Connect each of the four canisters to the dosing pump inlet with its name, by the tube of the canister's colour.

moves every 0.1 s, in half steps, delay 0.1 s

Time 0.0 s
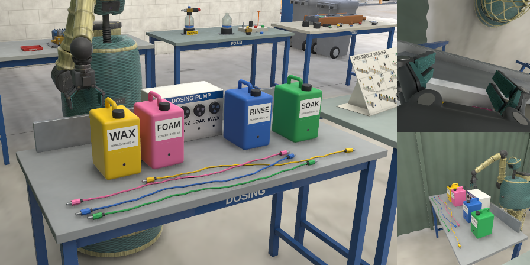C521 R386646705500600500589500547112e373525805

hold
R500496500
R500490500e500490500
R500482500e501480499
R501472501e501470499
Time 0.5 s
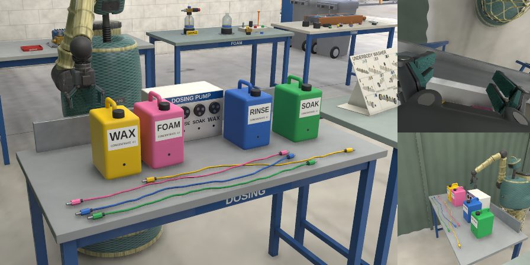C521 R386645705500600500589500547112e373524805

R501464501e500464500
R500456500e499460501
R500448500e497458506
R500450500e499458504
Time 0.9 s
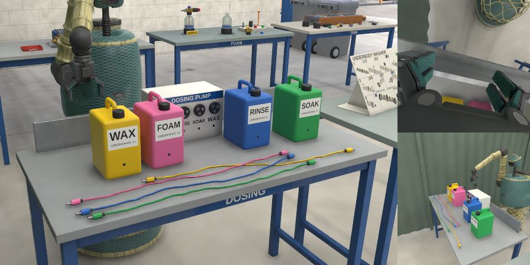C521 R386636705500600500589500546112e373516805

R500458500e500458500
R500458500e500458500
R500460500e500458500
R501460501e500460500
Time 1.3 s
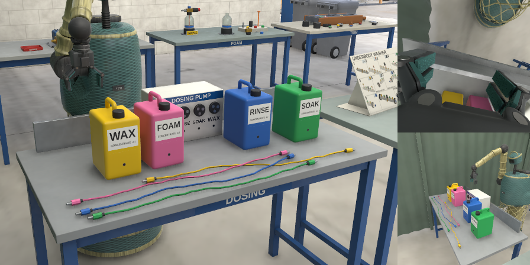C521 R386626705500600500589500547112e372507806

R501462501e500460500
R500458500e500460500
R500460500e500460500
R500462500e501460499
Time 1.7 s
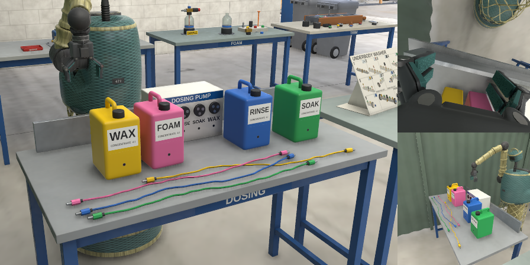C521 R386616705500600500589500547112e373496806

R500460500e500458500
R500456500e499458501
R500458500e500460500
R500462500e501460499
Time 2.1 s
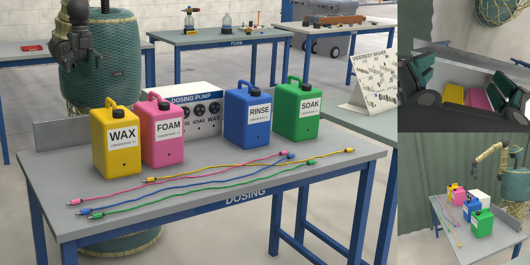C521 R386607705500600500589500547112e372487806

R501462501e500460500
R501460501e499460501
R500458500e500460500
R500460500e501460499
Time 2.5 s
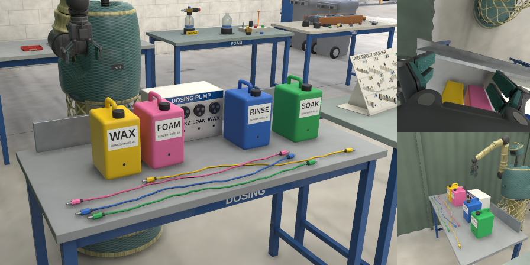C521 R386599705500600500589500547112e372478806

R500460500e500460500
R500460500e500460500
R500460500e500460500
R501460501e500460500
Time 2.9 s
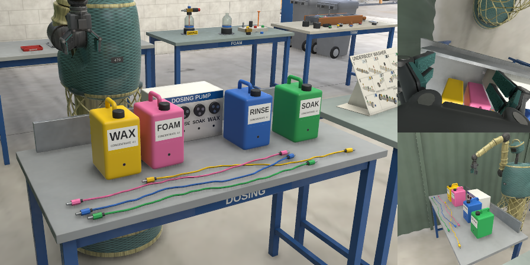C521 R386590705500600500589500547112e373470806

R501462501e500460500
R500468500e501460496
R500476500e501466493
R500486500e501480496
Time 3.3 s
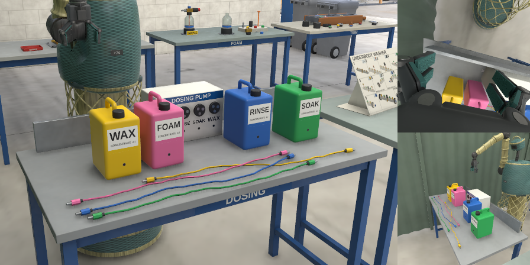C521 R386583705500600500589500547112e373463806

hold
hold
hold
hold
hold
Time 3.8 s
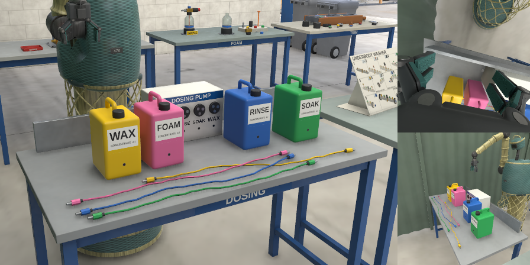C521 R386583705500600500589500547112e373461805

B500500501
B500500507
B500500518
B500500529
R504500501 B500500540
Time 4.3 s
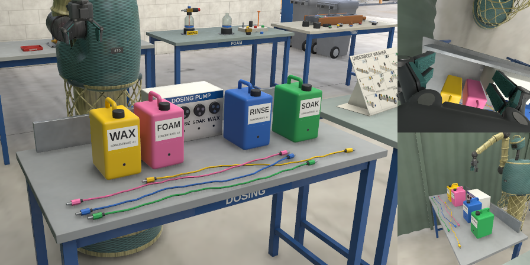C521 R389582706500600500587500549112e374461805

R504500501 B500500549
B500500558
R503498500 B500500565
B500500571
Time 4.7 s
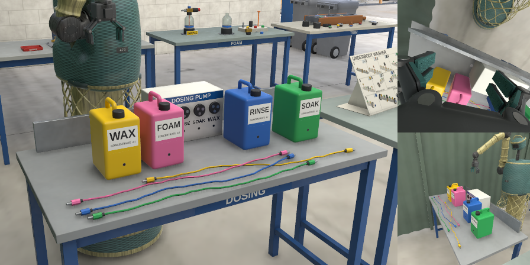C521 R416583710500600500578500563112e386461806

R503498503 B500500575
B500500578
B500500579
B500500578
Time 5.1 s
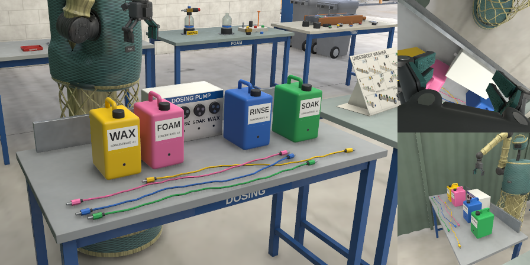C521 R450582724500600500562500579112e399461810

R500500500 B500500575
B500500571
B500500566
B500500560
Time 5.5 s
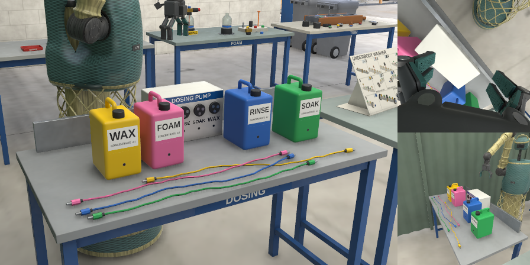C521 R476582741500600500545500589112e408461814

B500500551
R497500500 B500500541
B500500531
R497498497 B500500521
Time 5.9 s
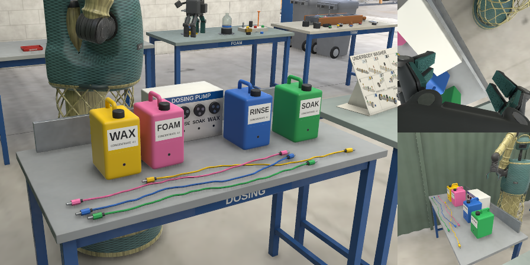C521 R495583758500600500530500595112e415461820

B500500510
R499500499 B504500501
B512500497
B521500494
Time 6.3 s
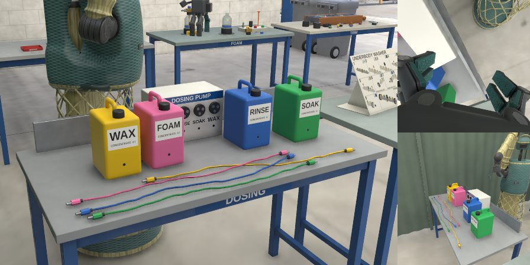C521 R498582763500600500526500596112e417461821

B531500492
B540500491
B547500490
R501500499 B554499488
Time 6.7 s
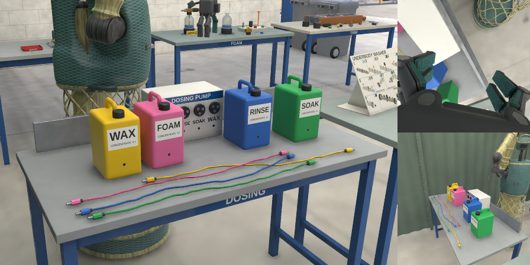C521 R509582757500600500528500596112e428461817

B560499486
B564499487
B567499487
B568499486
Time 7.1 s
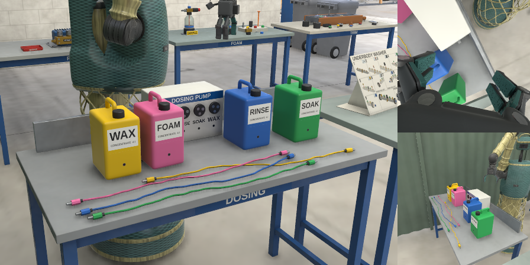C521 R529582744500600500532500595112e451461807

B569499486
B567499486
B563499487
B559499488
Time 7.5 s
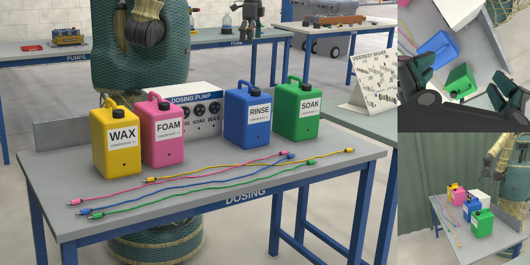C521 R552582729500600500536500593112e477461796

B553499489
B547500491
B539500493
B530500493
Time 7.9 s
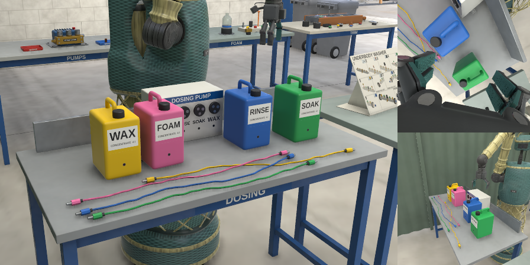C521 R572583715500600500539500592112e500461784

B520500495
B510500498
B503500495
B500500486
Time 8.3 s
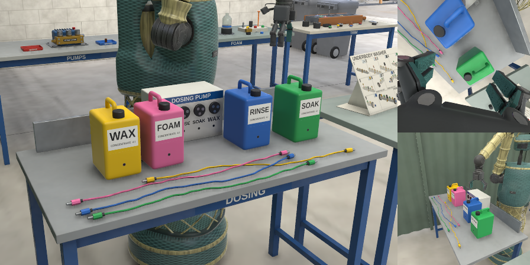C521 R577583711500600500540500591112e505461781

B499500473
R497500497 B499500459
B500500448
B500500439
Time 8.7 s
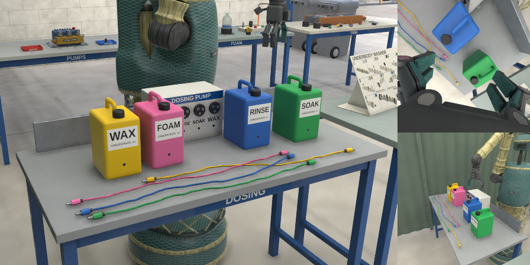C521 R565582701500600500549500587112e499461778

B500500432
R499500501 B500500427
R497500500 B500500425
B499500426
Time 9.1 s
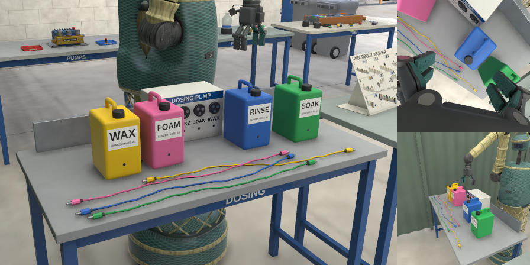C521 R536582685500600500566500575112e487461773

B499500429
B500500436
B500500444
B500500454
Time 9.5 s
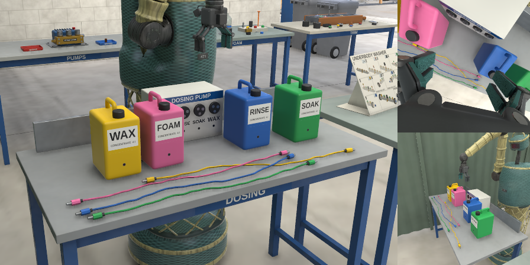C521 R505582675501600500580500560112e476460771

R503500500 B500500467
R504498501 B500500480
hold
R504500501
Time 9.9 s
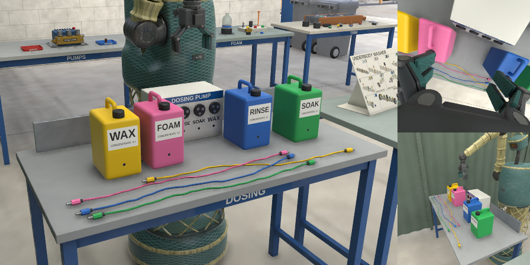C521 R492582672501600500585500553112e472461771

hold
hold
hold
hold
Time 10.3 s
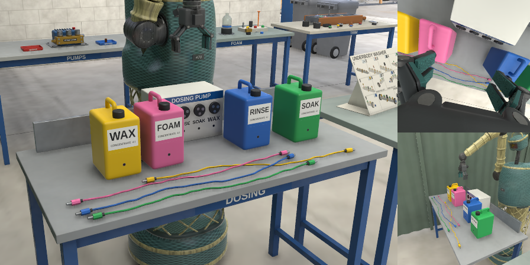C521 R492582672500600500585500553112e472461771

R507500499499502499500
R518502493497504497500
R533504484496506493500
R547506476493510490500
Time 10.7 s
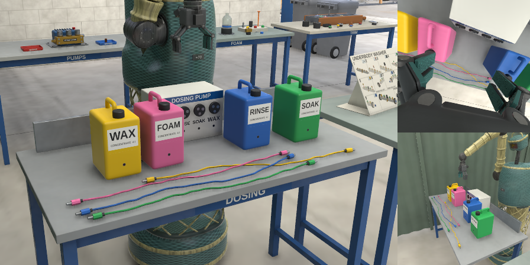C521 R495583671502600499586499551112e473461770

R561506470491516486500e503504483
R578506467489520480500e500504477
R592504462487524476500e504504473
R605502457487528473500e508506469
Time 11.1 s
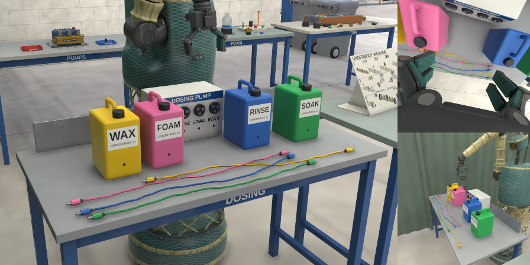C521 R507584665511599492591493542112e474462766

R617500453489532469500e507510465
R629498453490536465500e508512460
R639492452490540459500e508512458
R643488453494546455500e507514453
